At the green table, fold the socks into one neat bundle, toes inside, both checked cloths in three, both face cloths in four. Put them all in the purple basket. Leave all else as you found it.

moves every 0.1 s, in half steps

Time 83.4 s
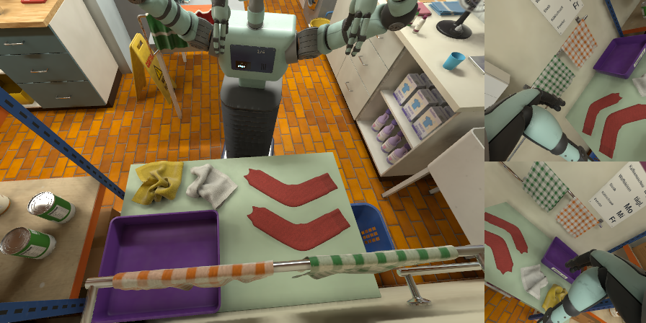C559 R485593409500600500487500401081t513490603i518589604m503590605e418573446 L564576384500600499513501599081t513510603i518411604m503411605e616583431

R499500502 L498500504
B504502503
L501498503 B513508510
R503500499 B525516519
B535523528
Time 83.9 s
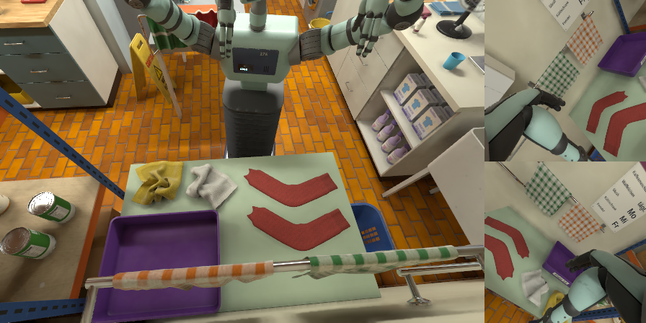C559 R491592402500600500491500400081t513490603i518589604m503590605e423573437 L571575380501600499509501600081t513510603i518411604m503411605e620583428

B542529534
B546531537
B546531537
L497498507 B542528534
B535523528
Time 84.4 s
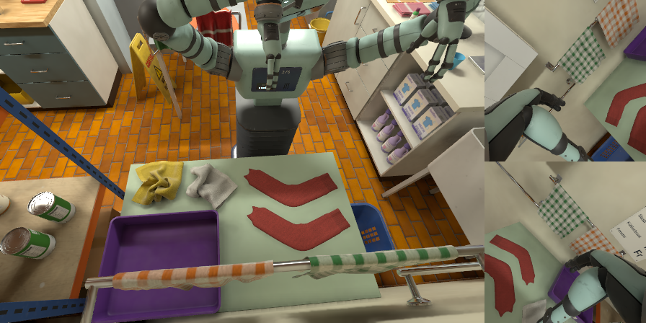C559 R519593372500600501505501400081t513490603i518589604m503590605e445573400 L601576361500600500495500600081t513510603i518411604m503411605e642583417

B525517520
B513509510
hold
hold
hold
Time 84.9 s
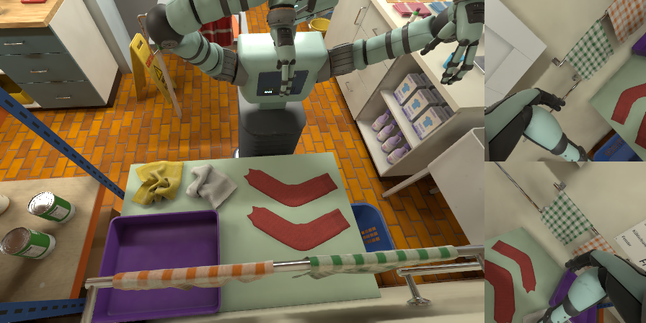C559 R524592368500600500507500400081t513490603i518589604m503590605e452573390 L606575360500600499493501600081t513510603i518411604m503411605e648583415

hold
R505502493
hold
hold
hold
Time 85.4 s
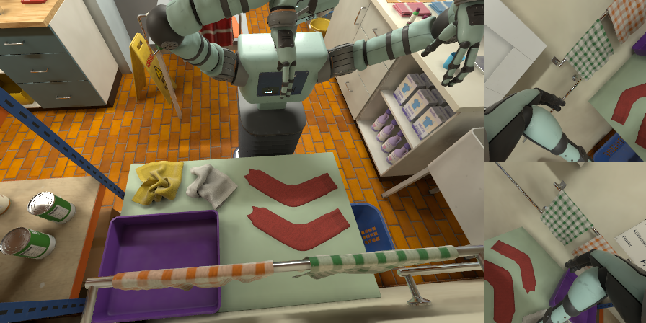C559 R524593367500600500507500400081t513490603i518589604m503590605e452573390 L607576359500600500493500600081t513510603i518411604m503411605e648583415

hold
hold
hold
R503504503503500497500
R508512506509498495500e499506493
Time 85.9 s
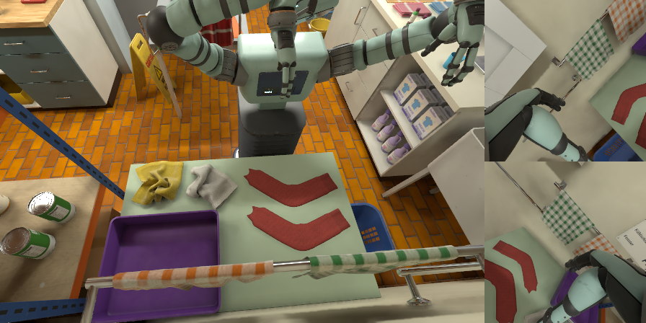C559 R525594367501600502508502400081t513490603i518589604m503590605e452574389 L607576359500600500493500600081t513510603i518411604m503411605e648583415

R515520506515496491500e498508490
R521526507520496485500e496514485
R527530512527496479500e495518482
R534532517536496474500e494522478
R540532524544498469500e493526475
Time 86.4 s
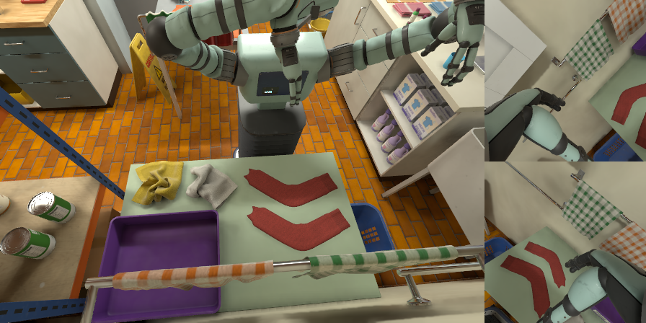C559 R532601370516596524513522403081t513490603i518589604m503590605e451577385 L607576359500600500493500600081t513510603i518411604m503411605e648583415

R545528531554502463500e491532472
R552520536563508458500e490538469
R554506537573514454500e487542470
R555490533585522450500e485548469
R553470524596530451500e483552469
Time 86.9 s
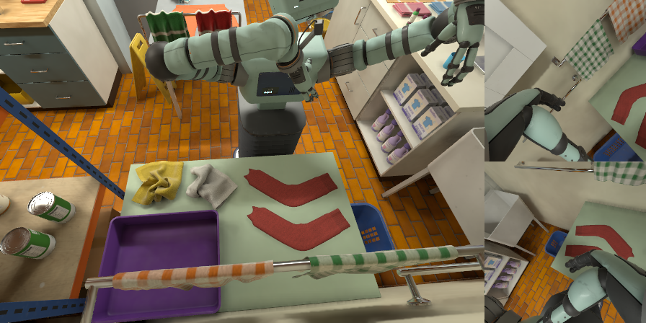C559 R550602381557541571525574438081t513490603i518589604m503590605e449588377 L607576359500600500493500600081t513510603i518411604m503411605e648583415

R547452503607538451500e483556470
R540440474619544454500e479560473
R529438439629550461500e478564475
R516448400637554467500e478562480
R502472367644556472500e482564481
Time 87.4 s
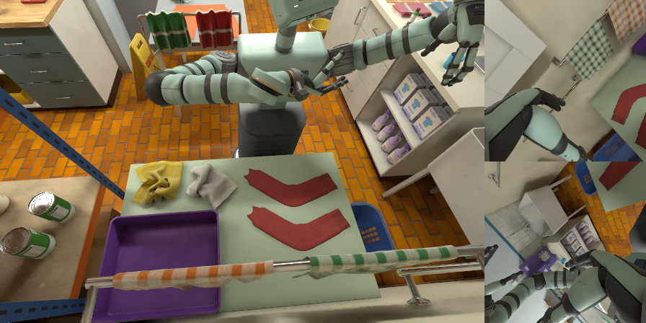C559 R559584363581446522549583527081t513490603i518589604m503590605e444603370 L607576359500600500493500600081t513510603i518411604m503411605e648583415

R487508346648556476500e480568485
R472552337653556480500e476570489
R458594339652554487500
R448632356649552490500
R439662386646552492500
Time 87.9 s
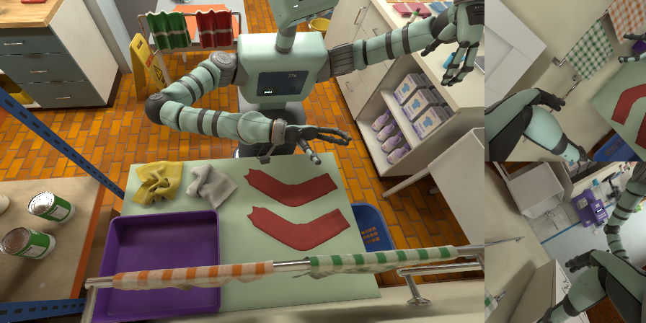C559 R548609317555488418583497556081t513490603i518589604m503590605e439620368 L606576359500600500493500600081t513510603i518411604m503411605e648583415

R432680422641550497500e478558506
R427682457632550499500e479554508
R423672486621548503500e476544514
R422652509611546506500e478534514
R423628530597542508500e480528515
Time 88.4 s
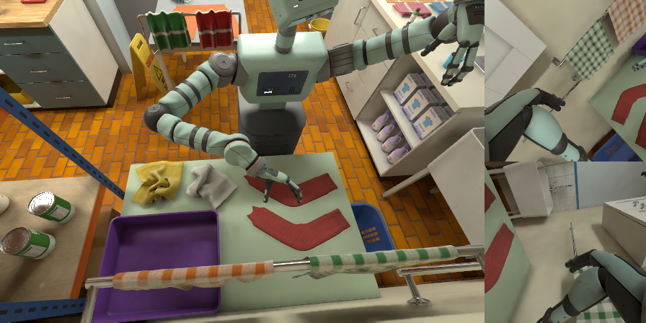C559 R527658311519581444594468486081t513490603i518589604m503590605e432634371 L606576359500600500493500600081t513510603i518411604m503411605e648583415

R427604537583538510500e483522514
R435576539569534513500e485514513
R444556537556528512500e489512510
R455540533543520511500e490508509
R466528527532514507500e492506508
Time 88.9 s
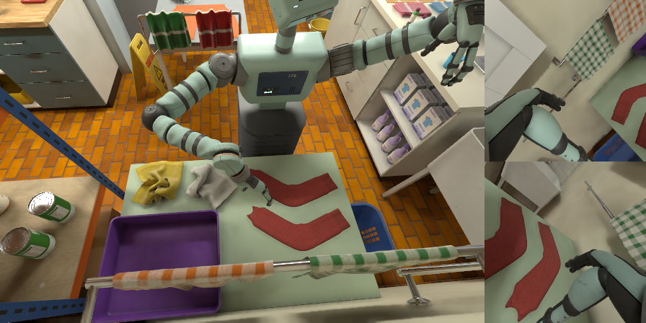C559 R511677322502600493587495451081t513490603i518589604m503590605e428639375 L606576359500600500493500600081t513510603i518411604m503411605e648583415

R478516519520510504500e496502505
R489506510509506504500e497500503
R496502505504502502500
hold
hold
hold
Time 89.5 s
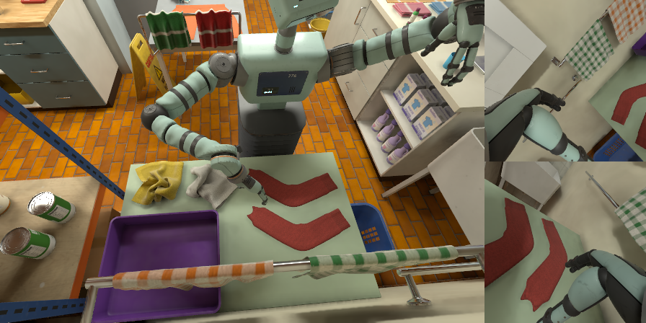C559 R508678324500600500585500448081t513490603i518589604m503590605e427639375 L606576359500600500493500600081t513510603i518411604m503411605e648583415

hold
hold
R500498504
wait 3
L499500502
L500502496497498501500
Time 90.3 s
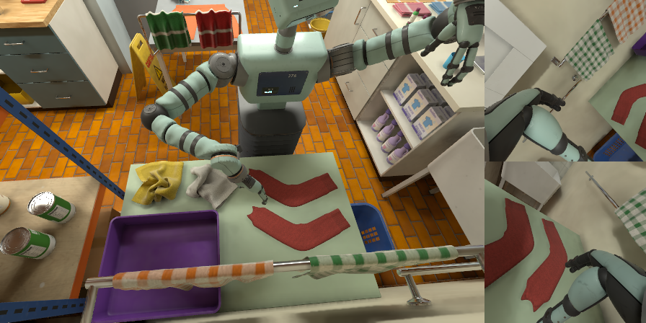C559 R508678325500600500585500448081t513490603i518589604m503590605e427639376 L606576358500600499492501600081t513510603i518411604m503411605e648583415

L499504487497494503500
L501508478494490504500
L500510470489488504500e502506495
L501512459485488504500e503508493
L500514450482486507500e505512489
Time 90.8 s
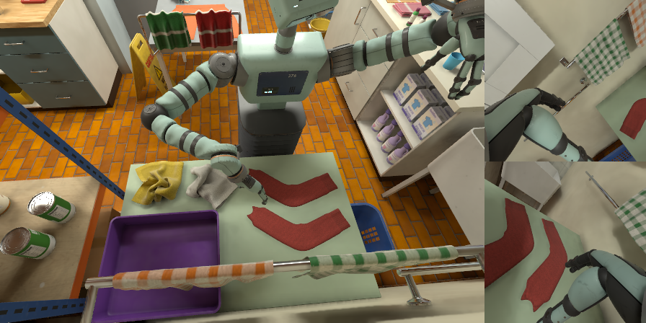C559 R508678325500600500585500448081t513490603i518589604m503590605e427639376 L606579349496599490482509598081t513510603i518411604m503410605e648584413

L503516440477484507500e506516487
L504516432472486505500e506518485
L505514425467488505500e508522486
L504512423462492503500e509522484
L503510420457496498500e511526485
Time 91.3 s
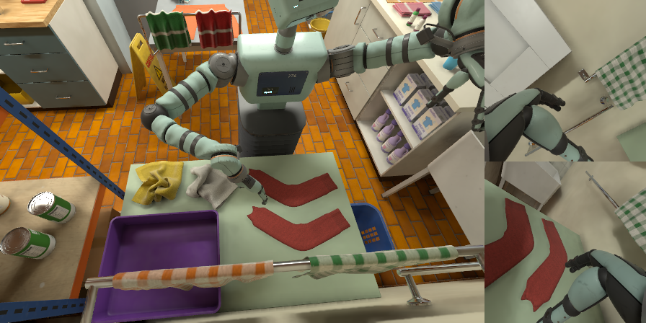C559 R508678324500600500585500448081t513490603i518589604m503590605e427639376 L607582327495592461471536589081t513510603i518411604m503410605e650589408

L497506422452504494500e511528485
L489506425448512488500e512532483
L478504431447518485500e511530485
L465508445448526479500
L450516460450536474500
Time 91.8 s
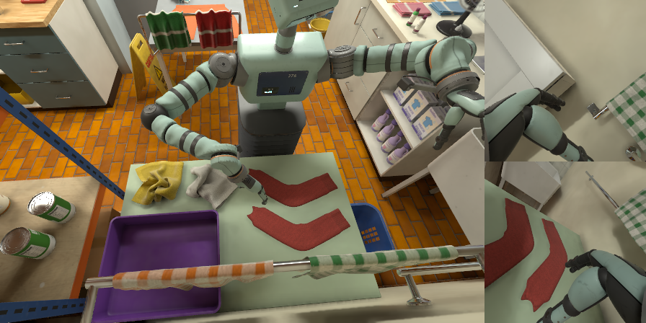C559 R508678324500600500585500448081t513490603i518589604m503590605e427639376 L601583307496565424493575565081t513510603i518411604m503410605e652597404

L434526475453544468500e514538489
L423540492458552462500e513538490
L414558512464558458500e513540490
L412570525471560461500e511540490
L421574531481562470500e506540485
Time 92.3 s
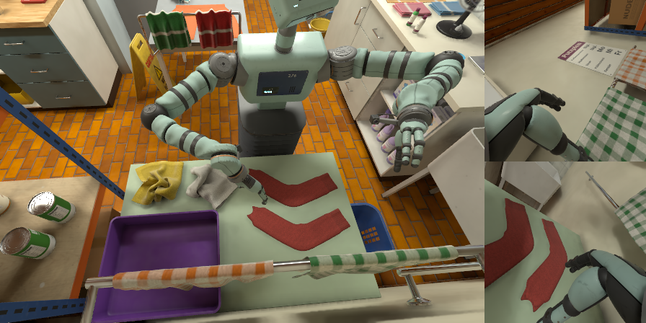C559 R508678325500600500585500448081t513490603i518589604m503590605e427639376 L578597308471542414546585526081t513510603i518411604m503410605e655607401

L435576528491562476500e505546483
L455582524505558478500
L475596517519550476500e501544478
Re503502499 L493608516527540473500e500546480
L511620514534530467500e500550485
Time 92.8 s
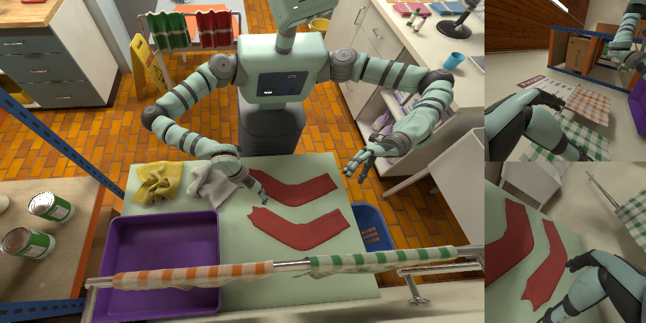C559 R508678324500600500585500448081t513490603i518589604m503590605e427639375 L569625314449562440573568509081t513510603i518411604m503410605e656619396

L527624512538520464500e498542486
L541626512540510463500e500542491
L552618512543502462500e499536493
L559610511542496464500e497534492
L561598512539492467500e498530495
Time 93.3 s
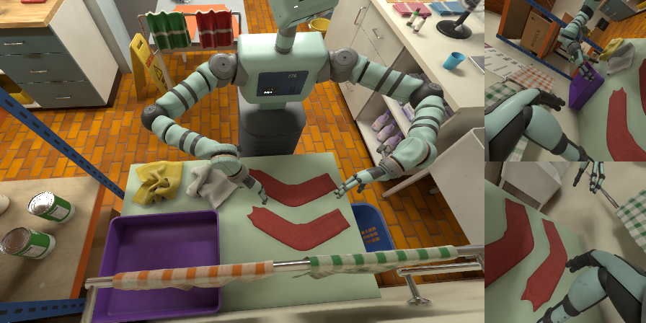C559 R508678324500600500585500448081t513490603i518589604m503590605e427639376 L584659317473593473591534525081t513510603i518411604m503410605e656631394

L558584513535488470500e496526494
L553570513532486473500e497524497
L547556512526486476500e497520497
L539546511520488480500e497516497
L531532509515490485500e498510499
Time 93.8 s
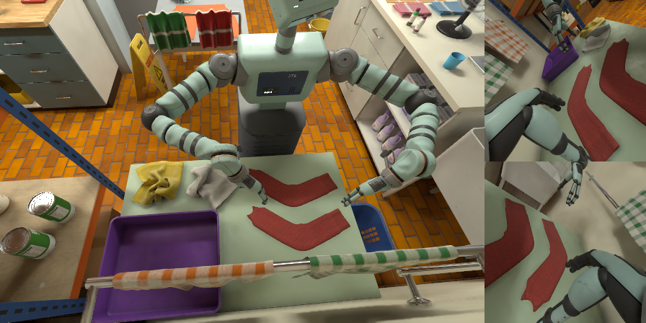C559 R508678324500600500585500448081t513490603i518589604m503590605e427639376 L598676320496600496591505542081t513510603i518411604m503410605e656638393

L520520509511492490500e498508499
L508510506
hold
L499498502501500498500
hold
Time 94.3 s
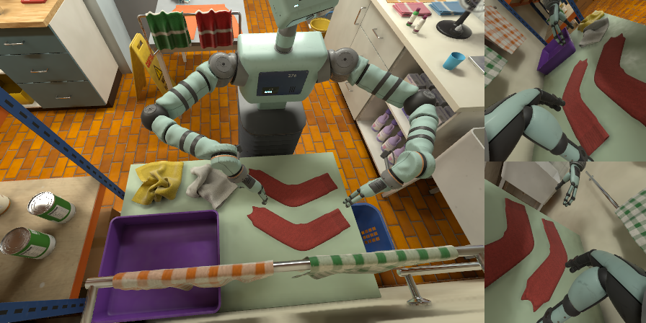C559 R508678324500600500585500448081t513490603i518589604m503590605e427639376 L600679321500600500590500544081t513510603i518411604m503410605e656639393

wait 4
L500498504
hold
hold
hold
R509526489t500504501i500496501m500495500 L495526487t500496501i500504501m500504500
